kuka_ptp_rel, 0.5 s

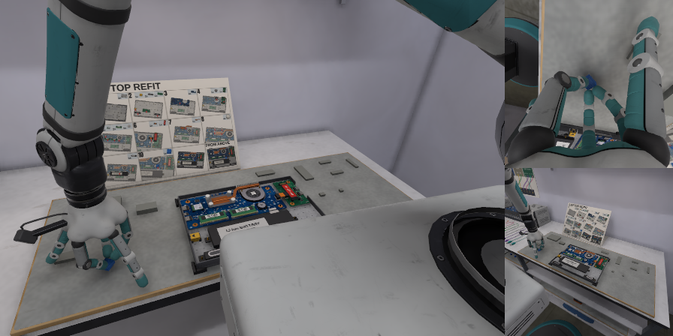R joints -45 53 96 0 30 75, 444 389 41, 0 0 -100, 87 -50 0, 11, tips 0 -14 145, 98 -32 141, 8 12 145, -7 11 146, -96 -31 142. Torso joints 778. Base. Camera -2 248 501, 81 -27 -52, -29 -96 5

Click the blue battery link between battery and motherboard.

PTP_REL {A1 0.03, A2 -2.10, A3 0.89, A4 0.00, A5 1.23, A6 -0.03}
GRIP(0.0)
SET_index({index_x 3.3, index_y -1.0, index_z -1.9})
SET_little({little_x 1.5, little_y 0.7, little_z 0.3})
